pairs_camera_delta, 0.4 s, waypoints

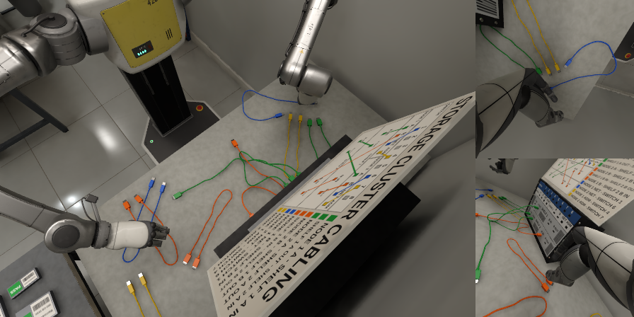R -230 213 723, 26 33 91, 96 -6 -26, 14, tips 15 29 134, 17 72 136, 7 47 80, -11 44 71. L 229 -278 906, 4 -70 71, -20 -70 -68, 12, tips 15 -31 134, 16 -71 136, 7 -47 80, -11 -43 71. Base. Camera 941, -1 -38 -93

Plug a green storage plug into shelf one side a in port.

R: position x=+0 y=+0 z=+0 thumb thumb_x=+0 thumb_y=+0 thumb_z=+0 index index_x=+0 index_y=+0 index_z=+0 middle middle_x=+0 middle_y=-1 middle_z=-1 ring ring_x=+0 ring_y=+0 ring_z=+0 | L: position x=+2 y=+9 z=-4 rotation rx=-4.5 ry=+20.0 rz=-28.5 grip=-1 thumb thumb_x=+0 thumb_y=+0 thumb_z=+0 index index_x=+0 index_y=+0 index_z=+0 middle middle_x=+0 middle_y=+0 middle_z=+0 ring ring_x=-1 ring_y=+0 ring_z=-1
